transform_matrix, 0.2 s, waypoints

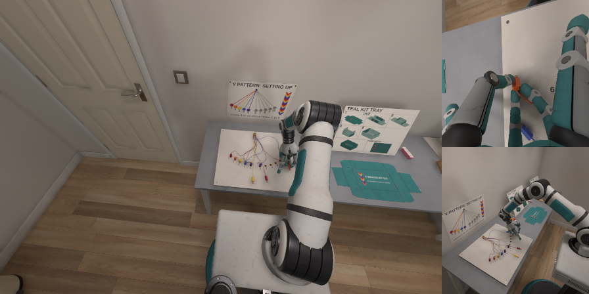R 537 -175 855, -47 -27 -84, 73 41 -54, 17, tips 0 -16 147, 108 -35 133, 10 14 147, -10 13 147, -113 -37 128. Base. Camera 17 194 1703, 58 6 -81, 10 -100 0
matrix: -0.494 0.729 -0.474 0.537 0.870 0.414 -0.269 -0.175 0.000 -0.545 -0.839 0.855; gripper: 0.017; thumb: 0.000 -0.016 0.147; index: 0.108 -0.035 0.133; middle: 0.010 0.014 0.147; ring: -0.010 0.013 0.147; little: -0.113 -0.037 0.128
base: 0.000 0.000 0.000

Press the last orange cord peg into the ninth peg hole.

matrix: -0.494 0.726 -0.477 0.539 0.869 0.410 -0.276 -0.174 -0.004 -0.551 -0.834 0.853; gripper: 0.010; thumb: 0.000 -0.014 0.147; index: 0.113 -0.037 0.129; middle: 0.008 0.010 0.147; ring: -0.009 0.012 0.147; little: -0.112 -0.037 0.129
